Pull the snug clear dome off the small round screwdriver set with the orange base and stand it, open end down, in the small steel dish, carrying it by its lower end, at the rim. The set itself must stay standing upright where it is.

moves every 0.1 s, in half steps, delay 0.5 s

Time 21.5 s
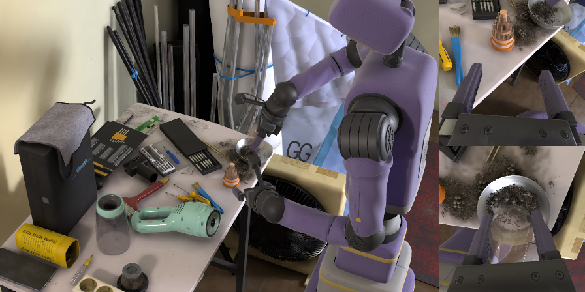C540 R531816626461592505513500599045e598748638 L526812577472545585595500532068e585776506

hold
hold
hold
hold
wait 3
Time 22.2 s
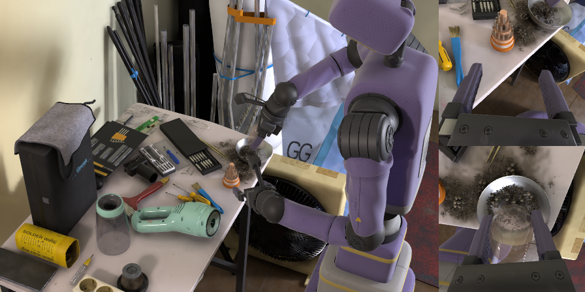C540 R531816626461592505513500599045e598748638 L526812577472545585595500532068e585776506

hold
hold
hold
hold
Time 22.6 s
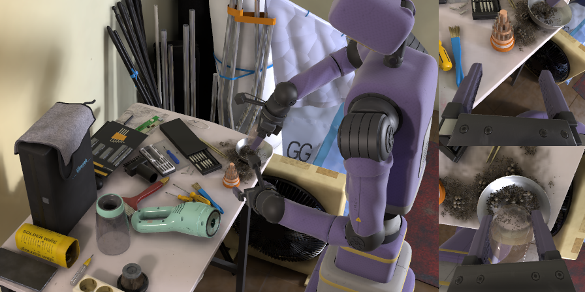C540 R531816626461592505513500599045e598748638 L526812577472545585595500532068e585776506

hold
hold
hold
hold
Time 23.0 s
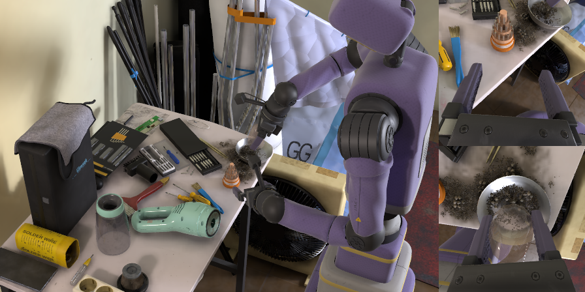C540 R531816626461592505513500599045e598748638 L526812577472545585595500532068e585776506

hold
hold
hold
hold
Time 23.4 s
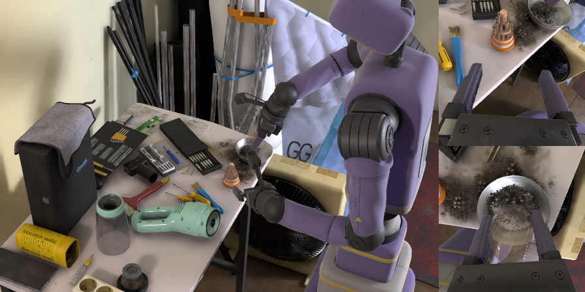C540 R531816626461592505513500599045e598748638 L526812577472545585595500532068e585776506

hold
hold
hold
hold
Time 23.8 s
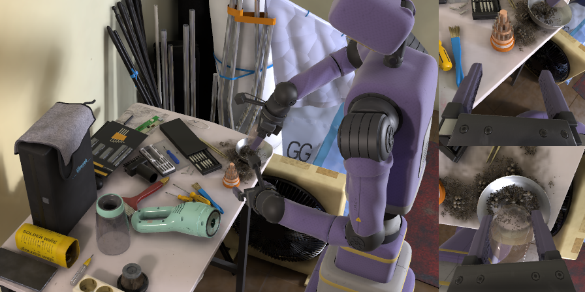C540 R531816626461592505513500599045e598748638 L526812577472545585595500532068e585776506

hold
hold
hold
hold
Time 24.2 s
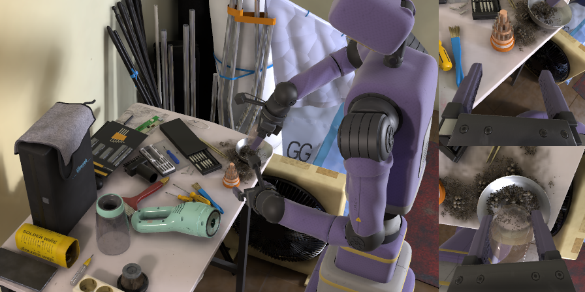C540 R531816626461592505513500599045e598748638 L526812577472545585595500532068e585776506

hold
hold
hold
hold
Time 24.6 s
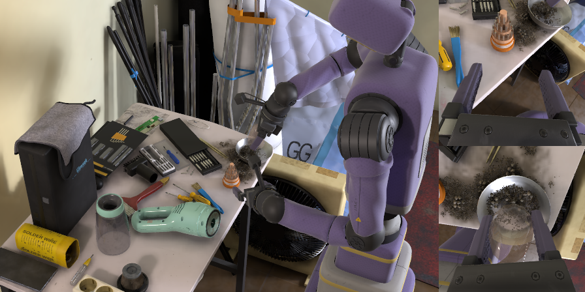C540 R531816626461592505513500599045e598748638 L526812577472545585595500532068e585776506

hold
hold
hold
hold
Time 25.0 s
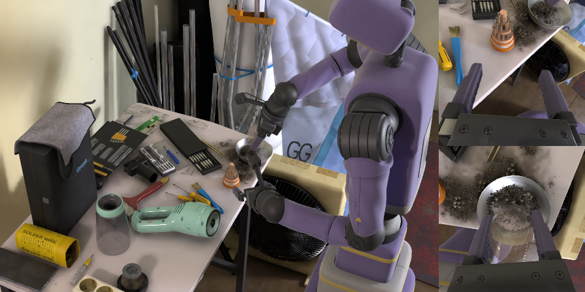C540 R531816626461592505513500599045e598748638 L526812577472545585595500532068e585776506

hold
hold
hold
hold
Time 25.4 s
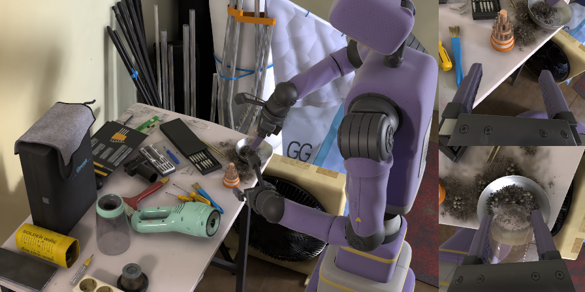C540 R531816626461592505513500599045e598748638 L526812577472545585595500532068e585776506

R496512499500490500500
R489526500500478500500
R490528498500478500500
R494524497501484501500
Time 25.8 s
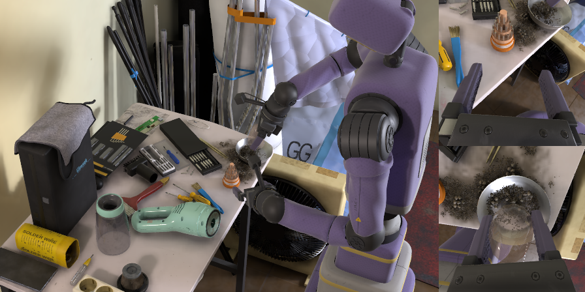C540 R531816626461592505513500599045e598748638 L526812577472545585595500532068e585776506

R497520497
R501514499500498500500
R503508497
R503506497
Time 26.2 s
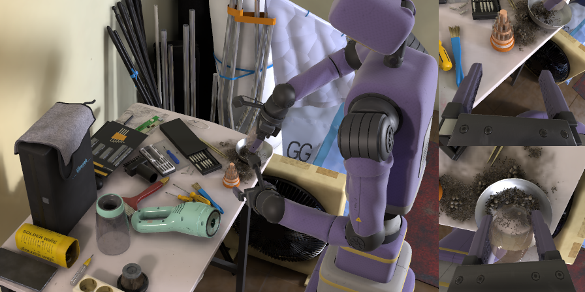C540 R529820626461592501503500600045e595749636 L526812577472545585595500532068e585776506

hold
hold
hold
hold
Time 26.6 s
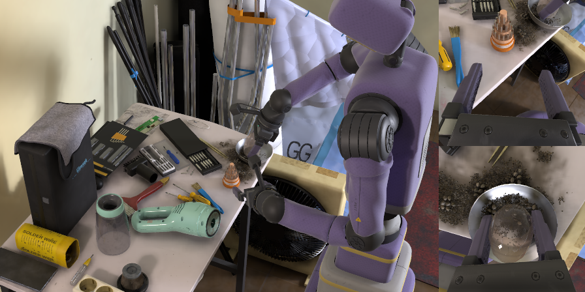C540 R529824626461592499498500600045e594751635 L526812577472545585595500532068e585776506

hold
hold
hold
R500500497500500500510
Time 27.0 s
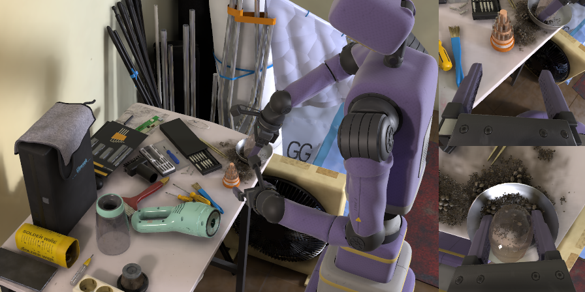C540 R529825626461592499498500600045e594751635 L526812577472545585595500532068e585776506

hold
R501498499
hold
R503496497
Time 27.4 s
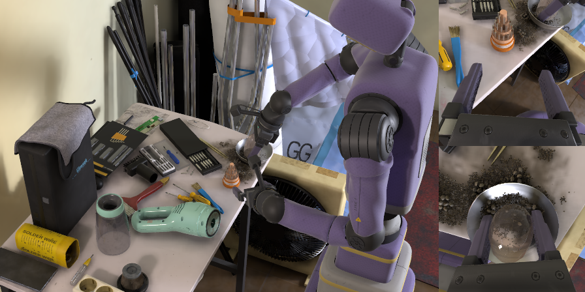C540 R529825626461592499498500600045e594751635 L526812577472545585595500532068e585776506

R507484499
R514468497500500500507
R520454497
R525442498501500501506
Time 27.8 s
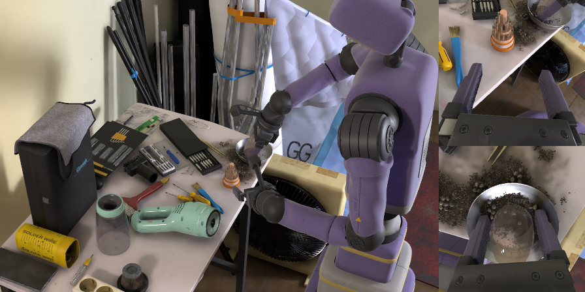C540 R529825626461592499498500600055e594751635 L526812577472545585595500532068e585776507

R528432498501500507500
R527430499500500511500
R523438498498500516500
R517452497498500516500
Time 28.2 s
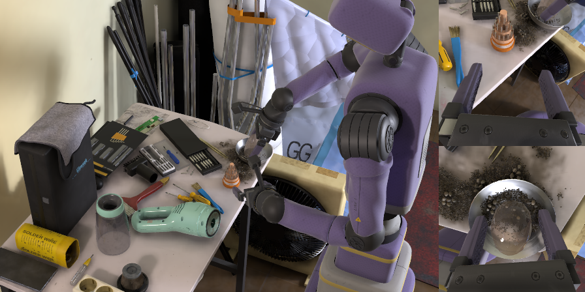C540 R530821626461592499498500600062e596749637 L526812577472545585595500532068e585776506

R509474497500500508500
hold
hold
hold
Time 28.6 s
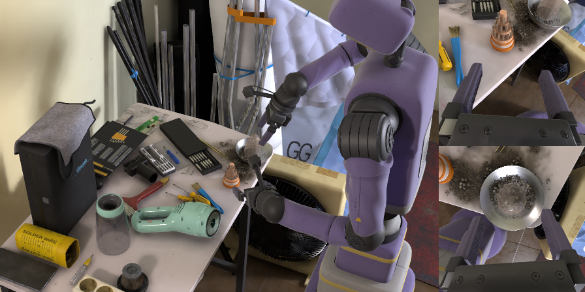C540 R536806626455589499498500600068e607739643 L527812577472545585595500531068e585776506

hold
hold
hold
hold
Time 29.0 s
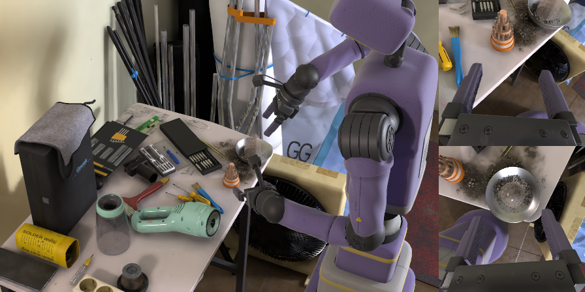C540 R538801626450587499498500600068e610738644 L526812577472545585595500531068e585776506

hold
hold
hold
hold
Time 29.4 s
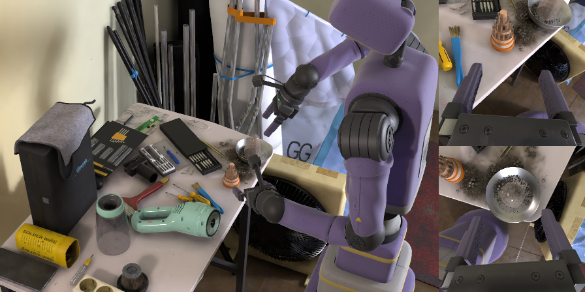C540 R538801626450587499498500600068e610738644 L526812577472545585595500532068e585776506

hold
hold
hold
hold
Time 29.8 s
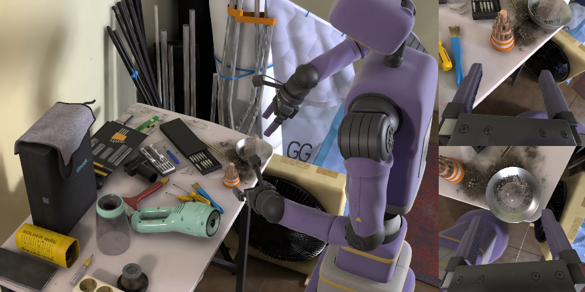C540 R538801626450587499498500600068e610738644 L526812577472545585595500532068e585776506

hold
hold
hold
hold
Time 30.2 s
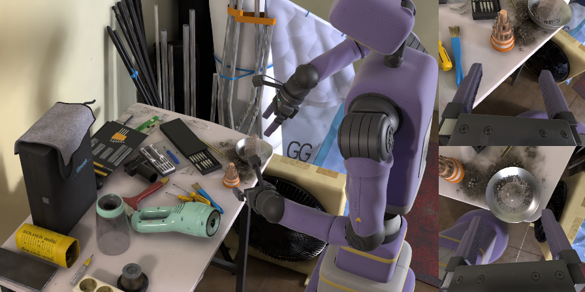C540 R538801626450587499498500600068e610738644 L526812577472545585595500532068e585776506

hold
hold
hold
hold
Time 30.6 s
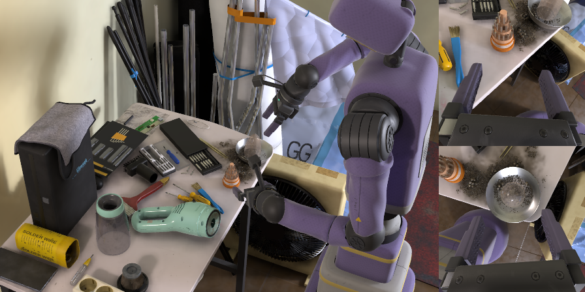C540 R538801626450587499498500600068e610738644 L526812577472545585595500532068e585776506

done
